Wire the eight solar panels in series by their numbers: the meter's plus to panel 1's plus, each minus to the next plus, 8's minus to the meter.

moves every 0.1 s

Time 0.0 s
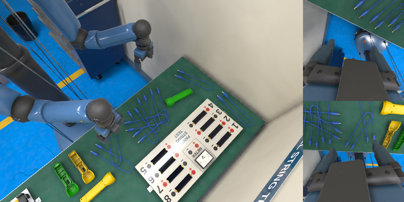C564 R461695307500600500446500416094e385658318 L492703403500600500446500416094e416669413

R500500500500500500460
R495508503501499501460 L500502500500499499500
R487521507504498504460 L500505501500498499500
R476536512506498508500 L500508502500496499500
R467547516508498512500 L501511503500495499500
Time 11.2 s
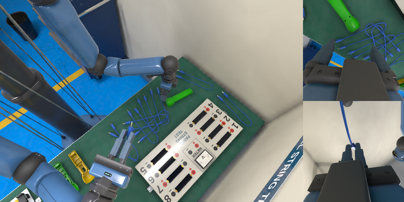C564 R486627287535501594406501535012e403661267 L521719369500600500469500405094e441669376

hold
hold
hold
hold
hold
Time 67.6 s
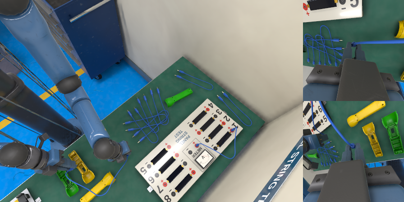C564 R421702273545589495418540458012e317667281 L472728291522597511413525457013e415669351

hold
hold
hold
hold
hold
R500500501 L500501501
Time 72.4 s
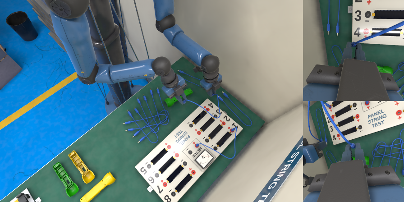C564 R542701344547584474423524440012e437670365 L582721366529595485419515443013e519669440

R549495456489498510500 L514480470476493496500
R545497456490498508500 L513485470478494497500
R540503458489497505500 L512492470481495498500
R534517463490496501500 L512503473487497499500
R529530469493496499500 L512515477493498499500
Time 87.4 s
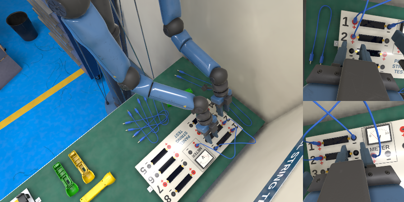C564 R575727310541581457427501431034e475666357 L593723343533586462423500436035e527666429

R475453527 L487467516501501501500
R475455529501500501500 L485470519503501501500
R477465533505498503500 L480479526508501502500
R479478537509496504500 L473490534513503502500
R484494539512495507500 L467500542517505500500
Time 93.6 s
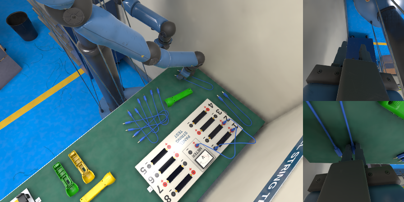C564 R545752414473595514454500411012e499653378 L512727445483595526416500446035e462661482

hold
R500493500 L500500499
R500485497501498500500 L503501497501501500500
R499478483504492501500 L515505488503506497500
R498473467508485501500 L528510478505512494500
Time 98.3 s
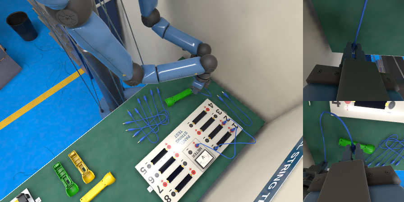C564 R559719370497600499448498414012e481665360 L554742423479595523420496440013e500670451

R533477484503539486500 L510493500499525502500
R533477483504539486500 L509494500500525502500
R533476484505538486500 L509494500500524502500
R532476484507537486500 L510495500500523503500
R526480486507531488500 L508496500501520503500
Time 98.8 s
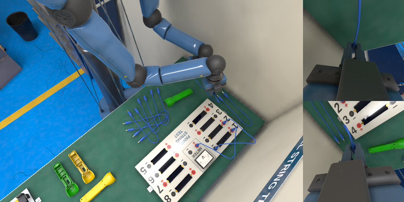C564 R577706361523597500407522472012e485664358 L560739423487595530402492483013e502670449

R519485490506523491500 L506497500501515502500
R510492495503512495500 L503498500500508501500
hold
R500499500500500500500
L499500500500500500500
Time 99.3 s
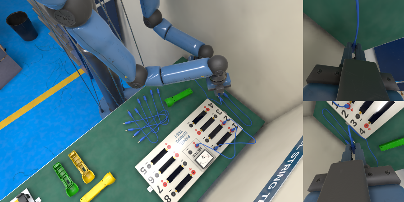C564 R582702358531595500405531493012e486664357 L561738423489594532401490497013e503670449

hold
hold
R499501500
R499501500 L500500500
hold
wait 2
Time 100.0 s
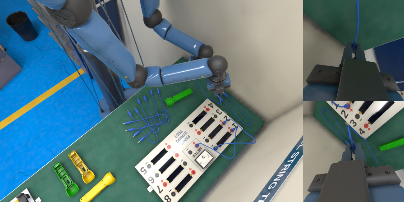C564 R582703358531595500405531493012e486664357 L561738423489594532401490497013e503670449

B494497500
B484491500
B473484500
B464479500
B458475500
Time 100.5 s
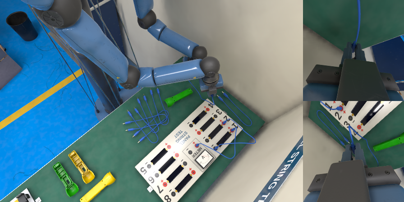C564 R575703357531595500405530493012e474663356 L553739422489594532401489497013e491670447

B455474500
B454474500
B457475499
B463478500
B471483500
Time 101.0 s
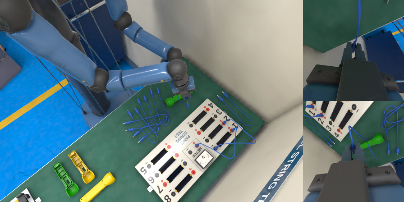C564 R542702353532595500405532493012e446664352 L521738418490594532401490498013e463670444

B480489500
B491495500
hold
hold
hold
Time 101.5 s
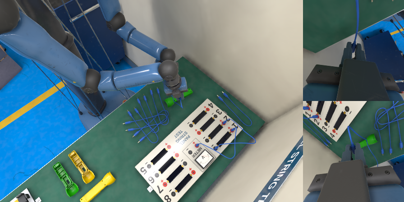C564 R536702352531595500405531493012e440664351 L516738417490594532401490497013e457670443

hold
hold
hold
hold
L501500500
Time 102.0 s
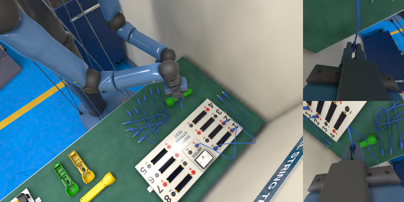C564 R536702352532595500405531493012e440664351 L515738417490594532401490497013e457670443

hold
hold
hold
hold
R500511498504510501500 L506501496498509499500
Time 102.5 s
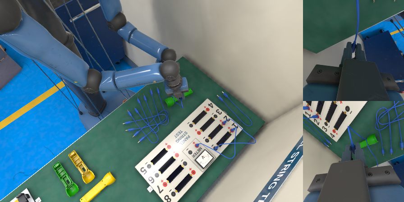C564 R537703352531595500405531493012e440664351 L516738417489594532401490497013e457670443

R503526497509521502500 L516504491496520499500
R506539496512530503500 L525507486495529499500
R507548495515538503500 L532508482494535498500
R506550494516542503500 L533507481495538497500
R504548494516542503500 L532507482497539496500
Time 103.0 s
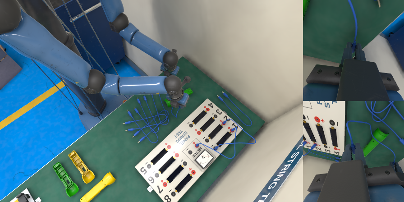C564 R539724350527596505419520555012e444662350 L529742409508597524414494551013e461669440

R502546495515541502500 L530507483498538495500
R501543495513539501500 L527507484499534495500
R500539496510531501500 L521510487500527495500
R500533497507522500500 L515514491501519496500
R500525499504512500500 L507515496500510498500
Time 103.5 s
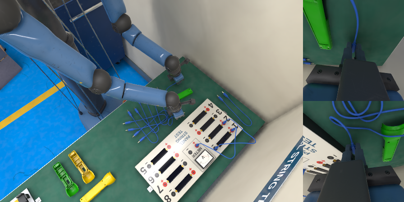C564 R540747347529595509468501595012e450658348 L543748401527595514455500589013e464668437

R500517500 L502513499
R500509500 L500509500500500500500
R499504500500499500522 L499505500500500500522
hold
R499502500500500500500
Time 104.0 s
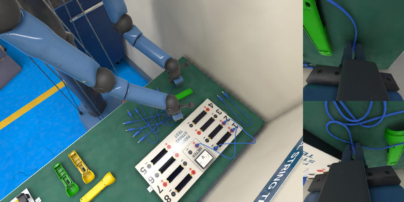C564 R540752347529595509471500596012e454656347 L543752401528595512458500591015e466668437

hold
L501500500
hold
R500500501500500499500 L500499501501500499500
R500496501502500494500 L500496501504500493500
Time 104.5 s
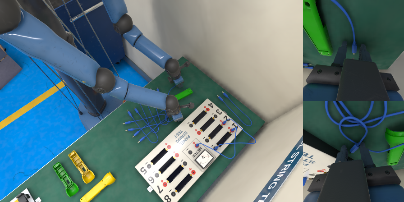C564 R540752347530595509471500596034e454656347 L543752401528595513458500591035e466668437

R500492501504500488500 L501492501507500486500
R500491500506499481500 L501491501509500480500
R501491501507499477500 L501491500512500475500
R501493501507500476500 L501493500512500474500
R502494501508500477500 L502495501512500475500
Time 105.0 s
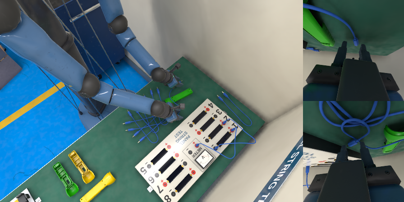C564 R541748348560578519470500595034e436665347 L544748401561574529458500591035e459669437

R503496500507500480500 L503496501510500478500
R503497499505500483500 L503496500508500481500
R501499499503501490500 L502498501505500488500
L501498500
R500498501500500499500
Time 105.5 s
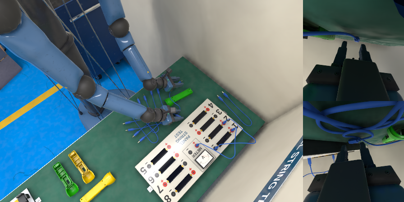C564 R542747347577559524471500596034e432666346 L545747402579550536458500591035e461668431

R499499502
hold
L500501500500500500493
L499504501500496500500
L497508502500490500500
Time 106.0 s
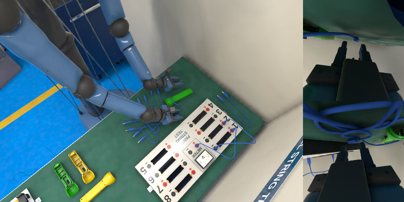C564 R541747348577559523471500596034e431667346 L544747402578550538456500590035e462667429

L497508502500491500500
L498506501
L499504501
L500501500500500501500
L500500501
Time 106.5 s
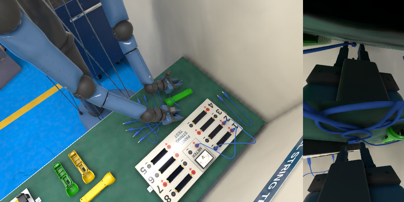C564 R541747348577559524471500596034e431667346 L544750403574550544449500586028e467664422

L500500501500500500473
hold
hold
hold
hold
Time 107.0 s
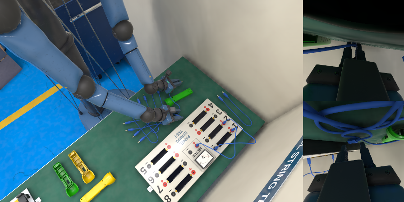C564 R541747348577559524471500596034e432667346 L544750403574550544449500586013e467664422

hold
hold
hold
R501497500491493498500 L500498500
R502495500481485495500 L500497500500501500500
R503493500471478493500 L500496501500502499500
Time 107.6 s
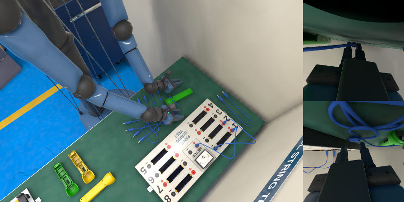C564 R542746348577560524457520588034e431667346 L544750403575550544450500586013e466665423

R503492500465473491500 L501494502
R503492500462471491500 L501493503
R502493500461471492500 L500493503
R502493500461471492500 L500493502
R502494499462470493500 L501493502
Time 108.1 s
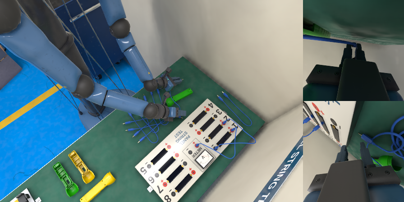C564 R543742348574564520433572519034e430667347 L544746404575550543450500587013e463667428

R502496499462470494500 L501493502499500500500
R502497500462470495500 L500494502
R501497500462470496500 L500494502499500500500
R501498500463469497500 L500495502499501501500
R500499500463469497500 L499496502499502501500
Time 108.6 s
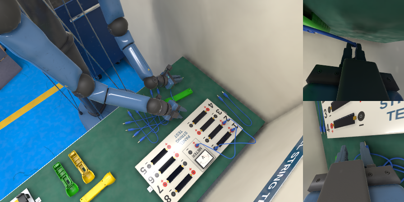C564 R544740347569571513454557432034e430667348 L544743405575551541451501587013e460668433

R501499500463469498500 L499496502499502500500
R500500500463469499500 L497497502499503500500
R500500500463469500500 L496497500499505500500
R499500500463468501500 L495497500499506500500
R499499501463468501500 L495496501500507499500
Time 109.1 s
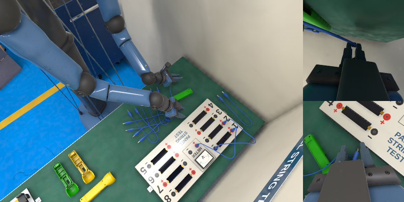C564 R544740347566575502503500400034e431667350 L543742405578552535457503590013e455670439

R499500500463468502500 L493497501500508499500
R498500500463469503500 L492496500500509499500
R498500500464469504500 L491495499500509499500
R498501500464468505500 L490495499501509498500
R498501500464468506500 L490495499501510498500
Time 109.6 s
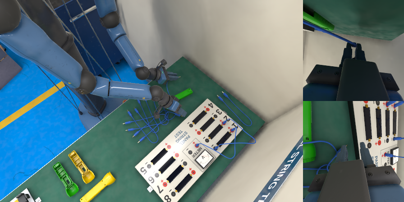C564 R543741347563576486562439450034e432667352 L538739405584550520475503597013e448671449

R498501500464469506500 L491495499501510499500
R497501499464469507500 L491494499501509499500
R496503500464469509500 L491494498501508499500
R496504500464469510500 L492496497501507500500
R496504500464468510500 L493496497501507500500
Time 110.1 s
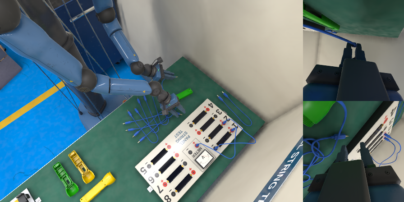C564 R542742347564572473576447538034e432666354 L533736404587549508490501600013e442670457

R495505500464469511500 L494497497501506500500
R495505500465470512500 L496498496501505501500
R497504500471475511500 L497498497
R497503501478480508500 L498499497500502501500
R498502501486487505500 L499499498
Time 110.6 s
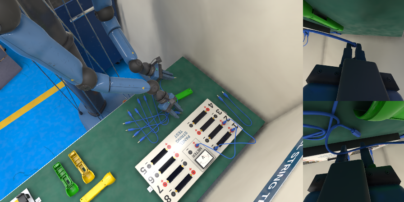C564 R540744347565567465550495586034e432666356 L531735403587550502498500600013e440670460

R498502500492494503500 L499499499
hold
hold
hold
R500498502501497504500
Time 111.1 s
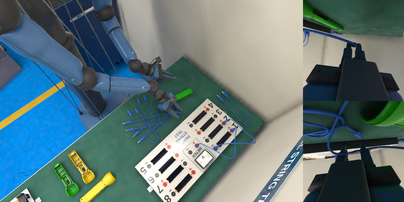C564 R539745348565568465547501588034e433666356 L531735402587550502498500600013e440670460

R500496504502493509500
R499498507503488513500
R497501510504484515500
R496502510505483512500
R497503509505485508500
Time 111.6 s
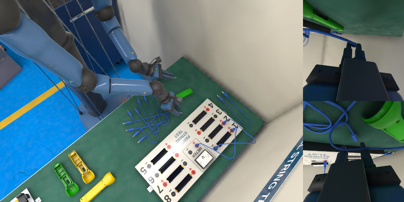C564 R538745352554583485523502597034e432666354 L531735402587550502498500600013e440670460

R497503506504490505500
R499501503502494502500
R499500501
hold
hold
R500500500
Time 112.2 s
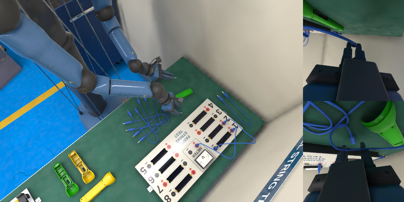C564 R538745353553585492516500599034e432666353 L531735402587550502498500600013e440670460

R500502500500500500493
R500509500500500501500
R499516500
R499514500
R500508500
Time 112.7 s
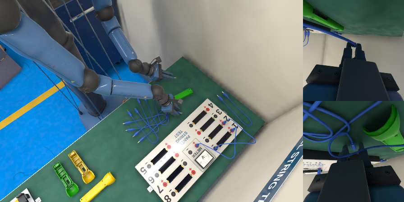C564 R538751353552585492516500599027e435665353 L531735402587550502498500600013e440670460

R500504500
hold
hold
R499500500500499500490
R500500500500499500490
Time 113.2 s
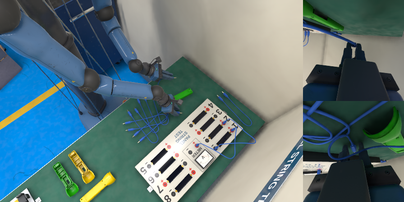C564 R538752353552585492515500599027e436665353 L531735402587550502498500600013e440670460

R500500500500500500490
hold
hold
R500500500500500500491
R500500500501500500491
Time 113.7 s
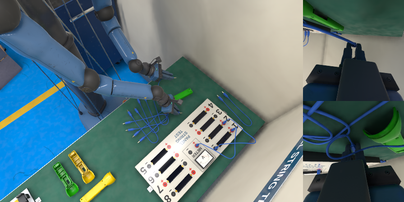C564 R538752353552585492515500599013e436665353 L531735402587550502498500600013e440670460

R500500500501500500494
R500500500500500500494
R500500500499500500494
hold
hold
